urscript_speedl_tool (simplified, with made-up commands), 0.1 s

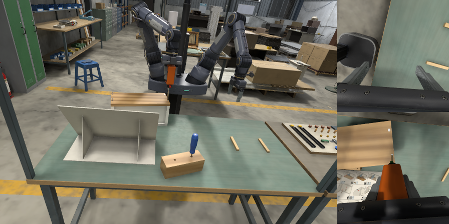R 52 372 1057, 4 98 -20, 98 0 20, 42. L 476 480 1134, 0 100 0, 22 0 -97, 104. Base. Camera 682, 5 49 87, 99 -11 0

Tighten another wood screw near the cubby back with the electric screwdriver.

right: speedl(in_tool([-0.023, -0.091, -0.114, 0.00, 0.00, 0.00]), a=5)
right: rq_move(181)
left: speedl(in_tool([0.000, 0.000, 0.000, 0.00, 0.00, 0.00]), a=5)
left: rq_move(15)
set_base([0.000, 0.000, 0.00])
